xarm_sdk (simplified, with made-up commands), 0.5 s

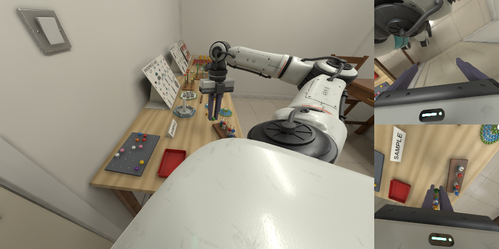R 248 -540 144, -7 10 -99, -76 -65 -1, 16. L 195 285 290, 0 0 -100, 0 100 0, 128. Base. Head -60 39. Camera 113 -74 487, 39 -67 -63, -87 -50 0
right.set_servo_cartesian([247.6, -540.5, 143.9, -179.2, 7.2, -49.4])
right.set_gripper_position(109)
left.set_servo_cartesian([194.6, 284.7, 290.1, -180.0, 0.0, -180.0])
left.set_gripper_position(850)
base.move(0.0, 0.0, 0.0)
head.move(-59.9, 39.4)

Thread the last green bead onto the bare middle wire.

right.set_servo_cartesian([193.5, -601.5, 143.9, -180.0, 7.1, -41.2])
right.set_gripper_position(93)
left.set_servo_cartesian([194.6, 284.9, 289.9, -180.0, 0.0, -180.0])
base.move(0.0, -0.1, 0.0)
